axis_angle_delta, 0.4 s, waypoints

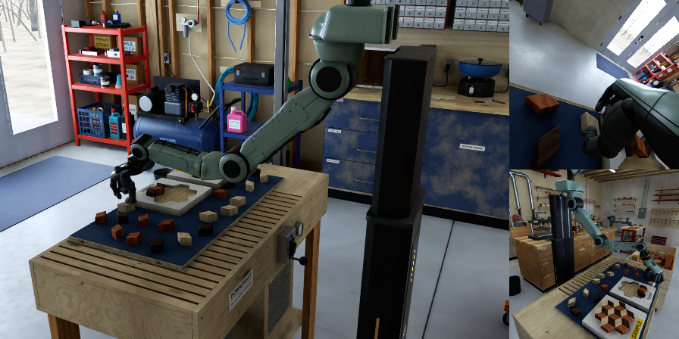R 827 -6 51, 0 0 -100, 94 -35 0, 22, tips 22 28 129, 22 85 130, 8 53 89, -13 48 80. Base. Camera -304 1361 827, 39 -85 -36, -91 -41 0

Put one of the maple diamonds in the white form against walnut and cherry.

position: -0.1 0.2 -1.4; rotation: 0.00 0.07 -1.00 0.5; gripper: 1.8; thumb: 0.0 0.2 0.0; index: 0.0 -0.2 -0.1; middle: 0.0 0.0 0.0; ring: 0.0 0.0 0.0
base: 0.0 0.0 -0.1
